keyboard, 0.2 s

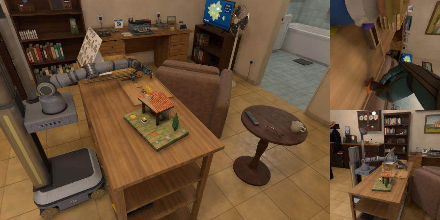R -92 701 1476, 73 68 3, -4 0 100, 12, tips 13 28 105, 18 53 106, 4 52 105. Base. Camera 752, 2 58 82, 100 -4 0

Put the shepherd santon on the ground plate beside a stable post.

> a2 r14 s8 e6 x12
